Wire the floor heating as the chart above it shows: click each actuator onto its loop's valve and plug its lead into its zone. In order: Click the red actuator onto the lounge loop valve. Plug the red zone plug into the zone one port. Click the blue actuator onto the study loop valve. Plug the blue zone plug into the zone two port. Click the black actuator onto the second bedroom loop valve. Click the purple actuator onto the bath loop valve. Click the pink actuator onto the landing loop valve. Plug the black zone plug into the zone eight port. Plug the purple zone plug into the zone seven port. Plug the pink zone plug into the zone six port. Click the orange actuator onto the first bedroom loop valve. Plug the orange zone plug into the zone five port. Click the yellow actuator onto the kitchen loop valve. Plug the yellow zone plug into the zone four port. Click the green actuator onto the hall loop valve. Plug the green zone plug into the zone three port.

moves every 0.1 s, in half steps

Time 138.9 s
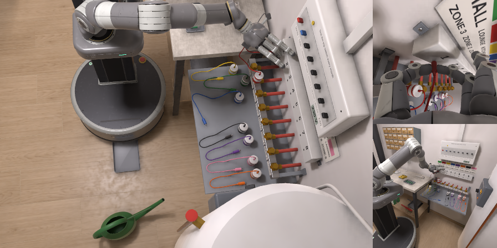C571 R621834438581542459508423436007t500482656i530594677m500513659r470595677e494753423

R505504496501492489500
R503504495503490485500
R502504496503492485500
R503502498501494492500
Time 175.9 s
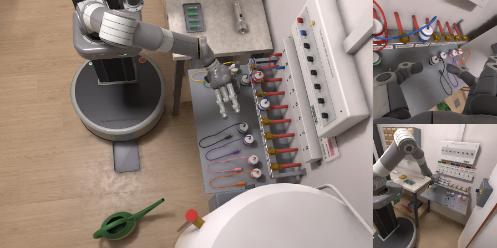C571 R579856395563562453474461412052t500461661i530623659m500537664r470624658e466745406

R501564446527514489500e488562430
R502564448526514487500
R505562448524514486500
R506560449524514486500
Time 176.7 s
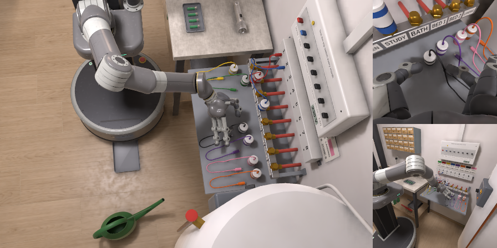C571 R581880376567564462453496412052t500461661i530623659m500537664r470624658e461773382

R499504496
hold
hold
R513510497e509518495
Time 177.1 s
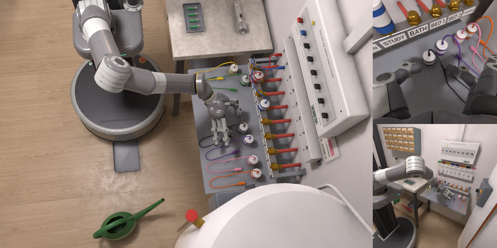C571 R582880376567564462454496412052t500461661i530623659m500537664r470624658e460774381

R526520497
R533526497
R535528496
R535528496
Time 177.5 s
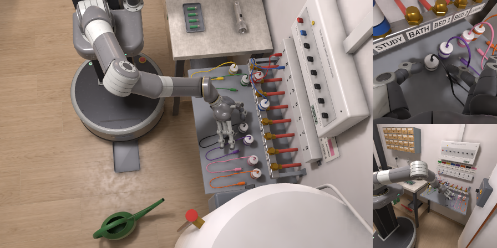C571 R589886374567564462454496411052t500461661i530623659m500537664r470624658e466781380

R532526495
R526522495
R519516495
R510508497
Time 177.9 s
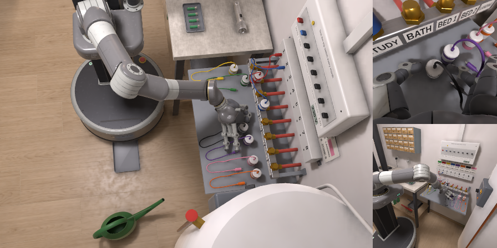C571 R595891373567564462454496411052t500461661i530623659m500537664r470624658e472786381

hold
R499498498
hold
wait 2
Rt500509496i500502498m500492496r500501499
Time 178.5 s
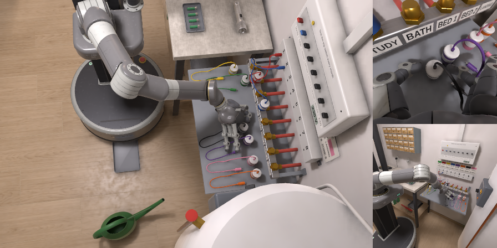C571 R595891373567564462454496411052t500461661i530623659m500537664r470624658e472787381

R500500500t500513496m500489496
Rt500511497m500490497
Rt500502500m500494499
Rt500499500i500502498m500489497r500501499
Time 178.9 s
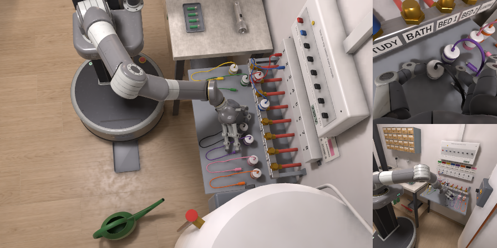C571 R595891373567564462454496411036t500470659i530622659m500529661r470623659e472787381

Rt500511494i500499501m500474489r500498502
Rt500520490i500495504m500465481r500495504
Rt500523488i500492506m500465479r500492507
Ri500491506r500491507
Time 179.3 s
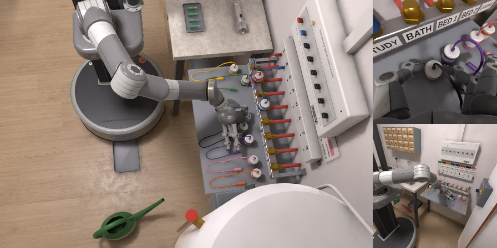C571 R595891373567564462454496411033t500468659i530617664m500524660r470616664e472787381

Rt500522489i500492506r500493505
R498488501500502500500i500492505m500466480
R492470503500506500500i500492505r500496502
R484452505500510500500t500521489r500496503
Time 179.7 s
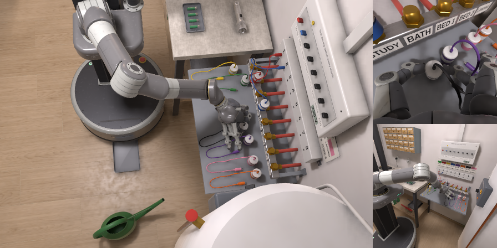C571 R594888373566564461452496412033t500468658i530606671m500524660r470609669e471784382

R475438507500516500500i500494503m500467481r500495503e487446516
R469430506500520500500t500521490i500494503r500495503e489440521
R468428508501522502500i500494503r500500499e492434529
R469426506501524502500t500520490i500495502
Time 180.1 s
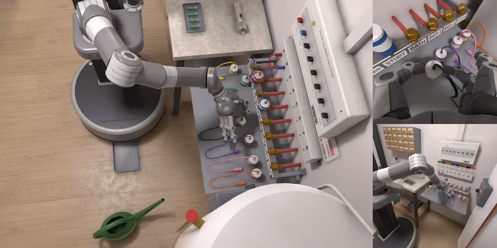C571 R588873375560564452440497420033t500469658i530599674m500524660r470600675e469771386

R469428506500524500500
R471428508500524500500i500497501m500468482
R471426508498528501500e499438547
R476430509500530503500
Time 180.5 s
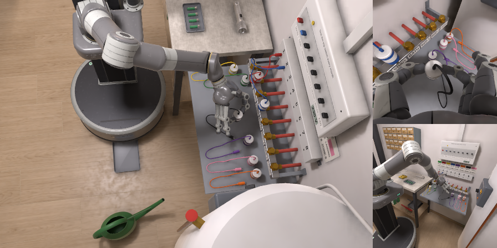C571 R581857376550564442426497433033t500469658i530595676m500524660r470602674e467757395

R485440510501534502500
R496458508500538500500
R511482507498538501500
R528504493500532503500
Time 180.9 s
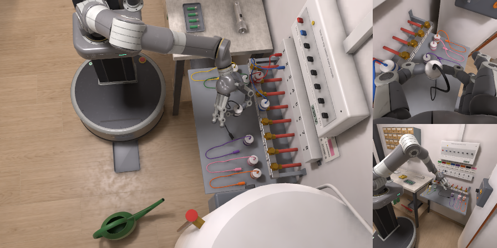C571 R579848377533564431411497455033t500469658i530595676m500524660r470602674e475751405

R540518473501522502500e558546500
R544522453500510500500e540552483
R543520441499500498500e523546477
R544514440499496498500e515544478
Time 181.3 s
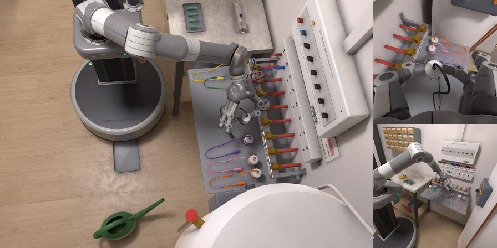C571 R587852370525565428407496464033t500469658i530595676m500524660r470602674e484761403

R547510440
R551508442
R554504442499502498500
R553504445499504498500
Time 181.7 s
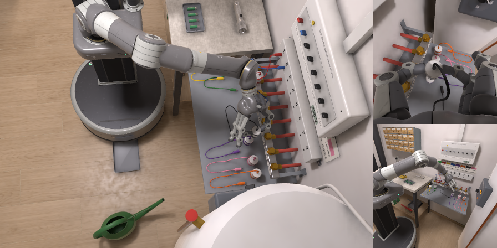C571 R599854355525564428407496464033t500469658i530595676m500524660r470602674e491772401

R555504447499504498500
R556504448499506498500
R554504449499506498500
R550506463
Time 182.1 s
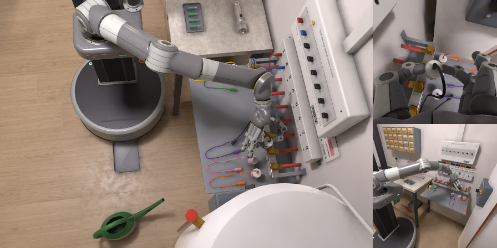C571 R611856343521565427405496469033t500469658i530595676m500524660r470602674e501786404

R544508481499500498500
R531508494
hold
R503498500r500506496
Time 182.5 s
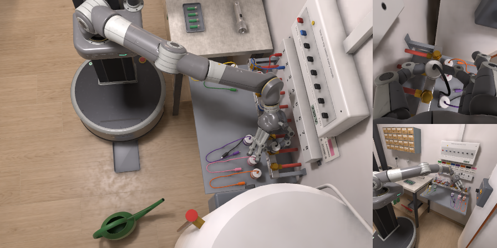C571 R618858341521565427405496469033t500469658i530595676m500524660r470602674e508794409

R500496500
hold
R502504499
R501510494
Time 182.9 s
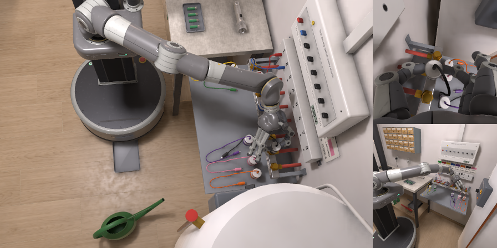C571 R618857341522564426405496469033t500469658i530595676m500524660r470602674e508794409

R502516493
R502518496
R500518500
R498518501
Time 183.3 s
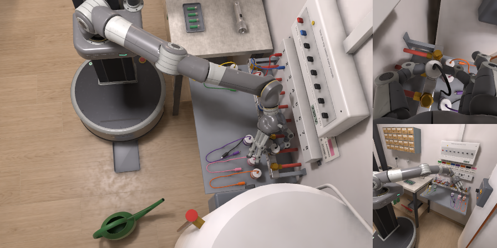C571 R618862339522564426405496469033t500469658i530595676m500524660r470602674e508797409

R500520500
R500524500
R500530500
R500540500
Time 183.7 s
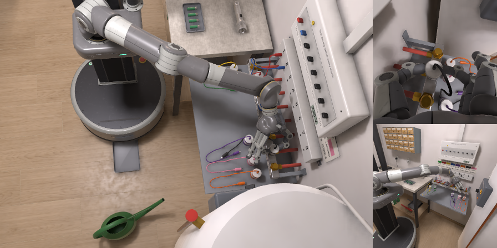C571 R618863340522564426405497469032t500469658i530595676m500524660r470602674e509799409

R500542500t500521490m500467481
Rm500467482
hold
hold
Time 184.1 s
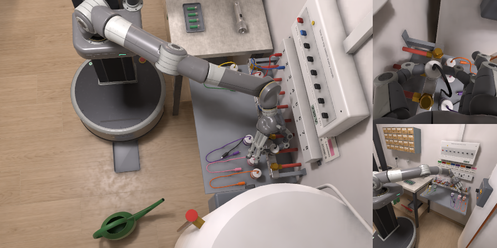C571 R618864339522564426405497469032t500468656i530595676m500524658r470602674e509799409

R501528502
R501516502
R501504502
R501492502
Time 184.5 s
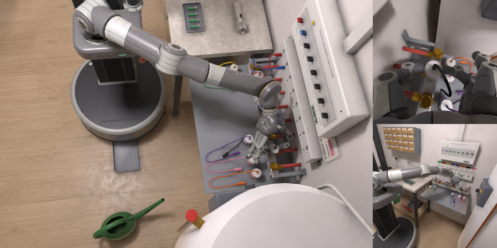C571 R618864339522564427405497469032t500468657i530595676m500524659r470602674e509798409

R500492500
hold
hold
R500496500t500511496m500481492r500503498
